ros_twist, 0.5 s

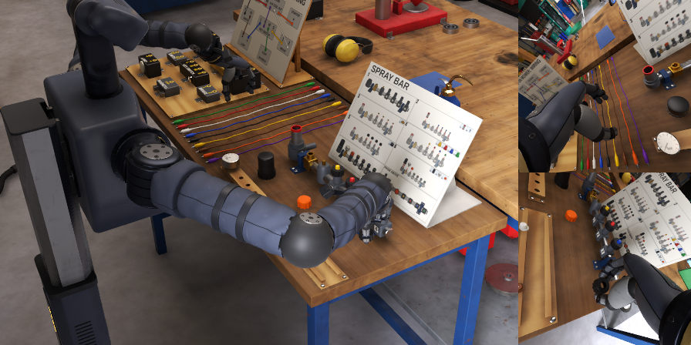R 544 -255 935, 0 0 -100, 61 79 0, 28, tips 15 24 124, 24 67 125, 6 67 126, -10 42 58, -22 41 52. L 496 327 1062, 0 0 -100, -98 -18 0, 60, tips 15 -9 124, 24 -84 125, 6 -85 126, -10 -40 66, -21 -39 60. Base. Camera -232 -1348 1985, 35 76 -55, 89 -45 -5

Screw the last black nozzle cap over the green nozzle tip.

right_twist: {linear: {x: 0.091, y: 0.048, z: 0.104}, angular: {x: 0.00, y: 0.00, z: 0.71}}
right_gripper: {position: 0.012}
right_thumb: {thumb_x: 0.000, thumb_y: 0.002, thumb_z: 0.000}
right_index: {index_x: 0.000, index_y: -0.003, index_z: -0.002}
right_middle: {middle_x: 0.000, middle_y: 0.000, middle_z: 0.000}
right_ring: {ring_x: -0.002, ring_y: 0.002, ring_z: -0.002}
right_little: {little_x: 0.002, little_y: 0.000, little_z: -0.002}
left_twist: {linear: {x: 0.000, y: 0.000, z: 0.000}, angular: {x: 0.00, y: 0.00, z: 0.00}}
left_gripper: {position: 0.060}
left_thumb: {thumb_x: 0.000, thumb_y: 0.000, thumb_z: 0.000}
left_index: {index_x: 0.000, index_y: 0.000, index_z: 0.000}
left_middle: {middle_x: 0.000, middle_y: 0.000, middle_z: 0.000}
left_ring: {ring_x: 0.000, ring_y: 0.000, ring_z: 0.000}
left_little: {little_x: 0.000, little_y: 0.000, little_z: 0.000}
cmd_vel: {linear: {x: 0.000, y: 0.000}, angular: {z: 0.000}}
